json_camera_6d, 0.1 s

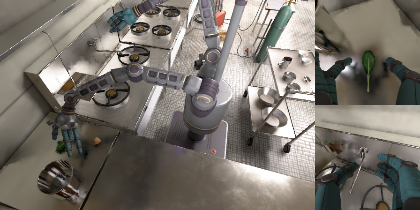R -385 -669 1536, -87 37 33, -9 -78 63, 70, tips 0 -50 232, 37 48 234, 0 48 234, -37 47 234. L -673 263 1247, -33 90 27, -79 -42 45, 126, tips 0 85 232, 37 -164 207, 0 -70 235, -37 -164 206. Camera 1995, -2 -63 -78
{"right": {"position": [-0.385, -0.669, 1.536], "rotation": [-0.486, -0.514, -0.706, -0.089, -0.775, 0.626], "gripper": 0.070, "thumb": [0.000, -0.050, 0.232], "index": [0.037, 0.048, 0.234], "middle": [0.000, 0.048, 0.234], "ring": [-0.037, 0.047, 0.234]}, "left": {"position": [-0.673, 0.263, 1.247], "rotation": [-0.520, 0.065, -0.852, -0.788, -0.423, 0.448], "gripper": 0.126, "thumb": [0.000, 0.085, 0.232], "index": [0.037, -0.164, 0.207], "middle": [0.000, -0.070, 0.235], "ring": [-0.037, -0.164, 0.206]}}

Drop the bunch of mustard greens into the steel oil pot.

{"right": {"position": [-0.386, -0.669, 1.536], "rotation": [-0.486, -0.514, -0.707, -0.088, -0.776, 0.625], "gripper": 0.070, "thumb": [0.000, -0.051, 0.231], "index": [0.037, 0.047, 0.234], "middle": [0.000, 0.048, 0.234], "ring": [-0.037, 0.048, 0.234]}, "left": {"position": [-0.674, 0.263, 1.248], "rotation": [-0.520, 0.064, -0.852, -0.786, -0.428, 0.447], "gripper": 0.114, "thumb": [0.000, 0.075, 0.232], "index": [0.037, -0.164, 0.207], "middle": [0.000, -0.067, 0.235], "ring": [-0.037, -0.164, 0.207]}}
